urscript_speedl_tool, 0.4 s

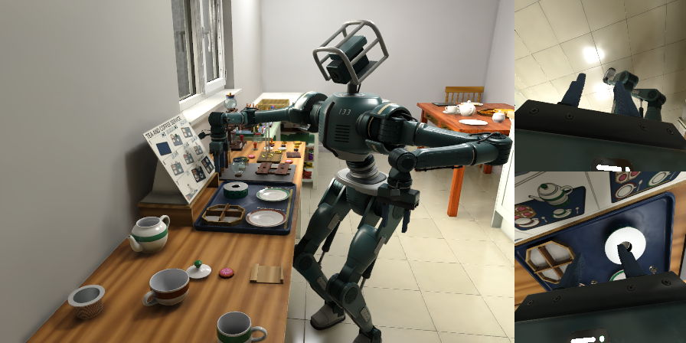R -170 514 1559, 0 100 0, 24 0 97, 57. L 410 540 1043, 0 100 0, -78 0 63, 49. Base. Camera 1411, -1 33 95, 100 2 0

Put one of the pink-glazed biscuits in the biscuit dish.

speedl(in_tool([0.103, 0.198, -0.063, -0.01, 0.00, 0.11]), a=5) # right
rq_move(122) # right
speedl(in_tool([0.000, 0.000, 0.000, 0.00, 0.00, 0.00]), a=5) # left
rq_move(141) # left
set_base([0.000, 0.000, 0.000])
